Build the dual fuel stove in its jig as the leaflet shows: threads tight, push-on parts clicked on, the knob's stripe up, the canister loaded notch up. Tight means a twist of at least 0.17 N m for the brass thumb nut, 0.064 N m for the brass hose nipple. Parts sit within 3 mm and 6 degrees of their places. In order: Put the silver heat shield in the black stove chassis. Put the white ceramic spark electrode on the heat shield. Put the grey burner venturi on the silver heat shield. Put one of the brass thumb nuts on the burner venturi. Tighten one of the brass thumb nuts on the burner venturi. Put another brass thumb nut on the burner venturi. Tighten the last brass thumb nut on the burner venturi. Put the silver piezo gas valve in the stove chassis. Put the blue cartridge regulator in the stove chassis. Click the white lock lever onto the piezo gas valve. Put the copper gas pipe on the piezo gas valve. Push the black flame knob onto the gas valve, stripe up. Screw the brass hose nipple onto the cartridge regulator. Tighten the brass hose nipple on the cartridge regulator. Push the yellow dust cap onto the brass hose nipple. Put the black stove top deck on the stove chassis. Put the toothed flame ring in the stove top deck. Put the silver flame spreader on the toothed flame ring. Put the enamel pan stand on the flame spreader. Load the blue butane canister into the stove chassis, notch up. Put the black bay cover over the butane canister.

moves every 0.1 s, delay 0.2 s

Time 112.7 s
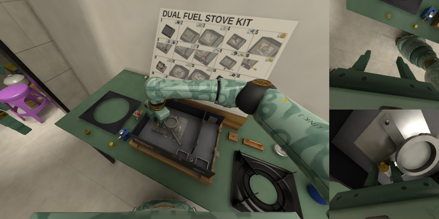C550 R494620329500600499561500421031e562554307 L394575295501600499594499466070e363534231 E500550

R500500500500477500500
R500500500500457500500
R501499500501446500500
R501499500501444500500
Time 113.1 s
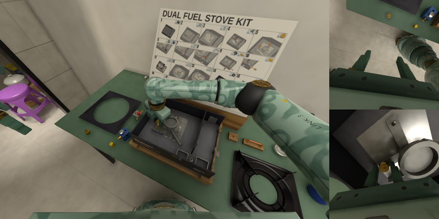C550 R493621329500600499577500436031e562554306 L394575295501600499594499466070e363534231 E500550

R500500500500444500500
R500500500500444500500e499512496
R500500499500444500500
R500499500501444500500
